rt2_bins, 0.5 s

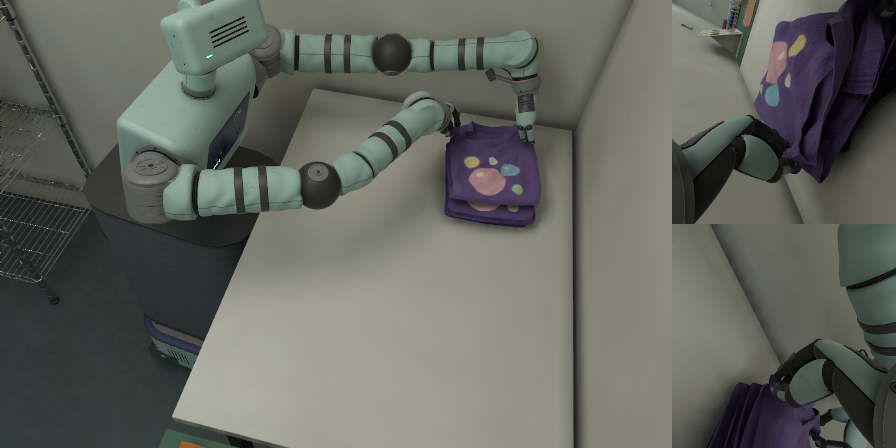R 580 282 78, 40 18 -90, -3 98 19, 1, tips 13 34 103, 18 47 104, 3 49 105. L 752 325 83, 32 22 -92, -24 96 14, 0, tips 14 -35 103, 18 -48 105, 4 -47 104. Base. Camera 676 -770 1018, -22 58 -79, 94 35 0

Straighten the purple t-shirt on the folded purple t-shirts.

0 127 130 123 137 125 128 255 127 123 130 128 132 129 128 130 129 128 127 123 139 131 124 253 127 134 130 128 124 129 128 125 129 128 128 128
